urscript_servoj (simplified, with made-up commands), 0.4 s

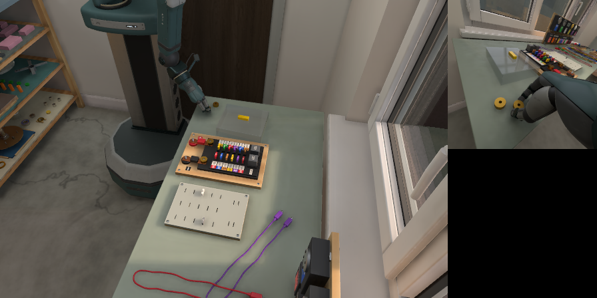R joints -62 63 130 -56 38, 234 392 715, -23 36 -90, 85 53 0, 9, tips 16 29 125, 15 63 126, 6 43 74. Torso joints 645. Base. Camera 1184 658 1533, -67 -14 -73, -20 98 -1
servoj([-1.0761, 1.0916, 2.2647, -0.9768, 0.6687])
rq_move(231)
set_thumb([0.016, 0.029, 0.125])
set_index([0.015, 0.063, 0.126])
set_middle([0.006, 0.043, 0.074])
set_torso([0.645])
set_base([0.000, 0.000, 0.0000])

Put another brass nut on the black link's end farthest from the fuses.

servoj([-1.0630, 0.9545, 2.3427, -0.9207, 0.6590])
rq_move(255)
set_thumb([0.016, 0.035, 0.124])
set_index([0.016, 0.058, 0.125])
set_middle([0.006, 0.043, 0.071])
set_base([0.000, 0.000, -0.0003])
